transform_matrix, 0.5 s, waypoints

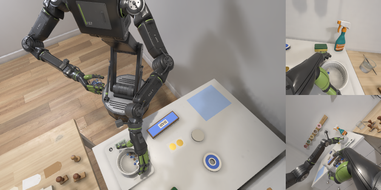R 368 91 141, -34 94 1, 94 34 -1, 39, tips 15 26 123, 21 98 127, 4 62 125, -12 76 121, -28 100 104. L 710 344 80, 61 -36 -70, -51 -86 0, 96, tips 15 26 115, 21 -119 116, 4 -120 116, -12 -122 112, -29 -118 92. Camera 791 466 799, -50 -17 -85, -25 97 -5
right matrix: 0.008 0.941 -0.339 0.368 -0.004 0.339 0.941 0.091 1.000 -0.006 0.007 0.141; gripper: 0.039; thumb: 0.015 0.026 0.123; index: 0.021 0.098 0.127; middle: 0.004 0.062 0.125; ring: -0.012 0.076 0.121; little: -0.028 0.100 0.104
left matrix: 0.604 -0.511 0.612 0.710 -0.359 -0.860 -0.363 0.344 0.711 0.000 -0.703 0.080; gripper: 0.096; thumb: 0.015 0.026 0.115; index: 0.021 -0.119 0.116; middle: 0.004 -0.120 0.116; ring: -0.012 -0.122 0.112; little: -0.029 -0.118 0.092

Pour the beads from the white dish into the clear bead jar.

right matrix: 0.007 0.941 -0.339 0.368 -0.004 0.339 0.941 0.091 1.000 -0.005 0.006 0.142; gripper: 0.022; thumb: 0.016 0.041 0.120; index: 0.022 0.092 0.128; middle: 0.004 0.058 0.123; little: -0.027 0.089 0.109
left matrix: 0.608 -0.510 0.608 0.715 -0.363 -0.860 -0.358 0.341 0.706 -0.003 -0.708 0.061; thumb: 0.015 0.027 0.114; index: 0.021 -0.121 0.115; middle: 0.004 -0.121 0.116; ring: -0.012 -0.122 0.111; little: -0.028 -0.118 0.092
